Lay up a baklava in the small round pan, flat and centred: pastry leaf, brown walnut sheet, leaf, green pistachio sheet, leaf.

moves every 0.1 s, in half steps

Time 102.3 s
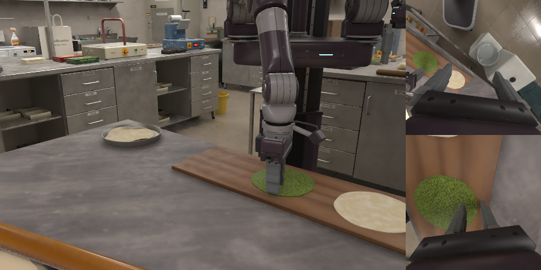C519 R540600434502600504459504409034e537492480 L625533472500600501599501484094e626422515

hold
hold
R501502504
R501510504
R503518503
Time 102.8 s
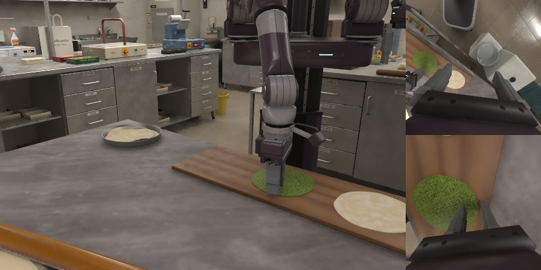C519 R541601434501600504459504409034e537493480 L625533472500600501599501484094e626422515

R503520503
R501516504
R499514504
R499512502
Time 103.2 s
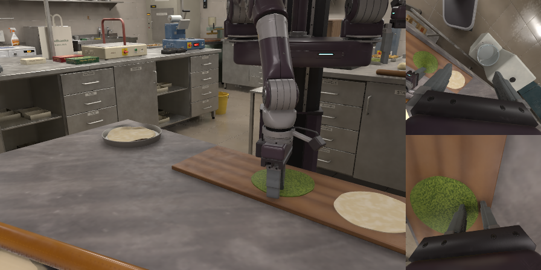C519 R541603434502600504459504409034e537495480 L625533472500600501599501484094e626422515

R499510502
R499508502
hold
R499506504
hold
